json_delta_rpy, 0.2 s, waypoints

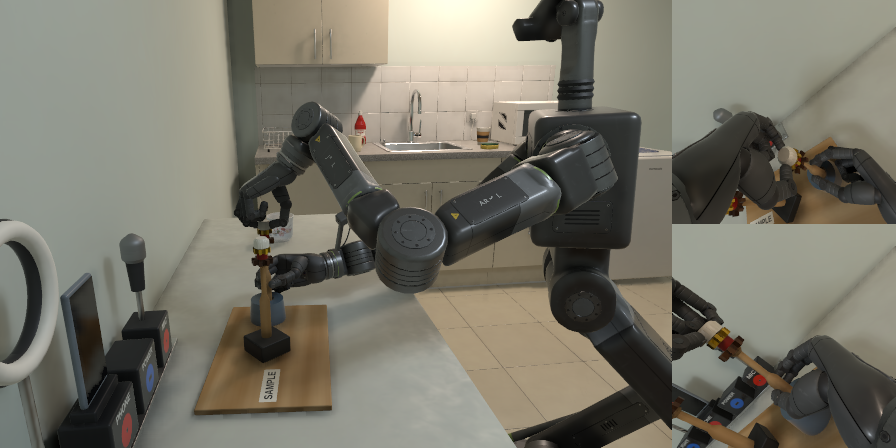R 564 295 88, 16 98 -9, 99 -16 0, 11, tips 15 31 124, 23 58 125, 6 58 125, -10 43 56, -22 42 51. L 563 301 196, 1 0 -100, -93 -36 -1, 9, tips 16 -29 107, 19 -63 108, 7 -44 74, -10 -41 65, -22 -40 59. Base. Camera 146 1078 453, 32 -91 -27, -95 -33 -1

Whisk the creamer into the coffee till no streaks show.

{"right": {"position": {"x": -0.6, "y": 0.1, "z": 0.2}, "grip": 0.00, "thumb": {"thumb_x": 1.2, "thumb_y": 21.1, "thumb_z": -7.2}, "index": {"index_x": -1.7, "index_y": -12.1, "index_z": -4.8}, "middle": {"middle_x": -0.3, "middle_y": -10.8, "middle_z": -5.6}, "ring": {"ring_x": -0.1, "ring_y": 0.2, "ring_z": -0.1}, "little": {"little_x": 0.3, "little_y": 0.1, "little_z": 0.0}}, "left": {"position": {"x": 0.1, "y": -0.1, "z": -0.4}, "grip": 0.00, "thumb": {"thumb_x": -4.1, "thumb_y": -8.0, "thumb_z": -2.0}, "index": {"index_x": 4.1, "index_y": 7.5, "index_z": -2.0}, "middle": {"middle_x": 0.0, "middle_y": -0.2, "middle_z": 0.1}, "ring": {"ring_x": 0.0, "ring_y": 0.0, "ring_z": 0.1}, "little": {"little_x": 1.0, "little_y": 1.0, "little_z": 1.0}}}
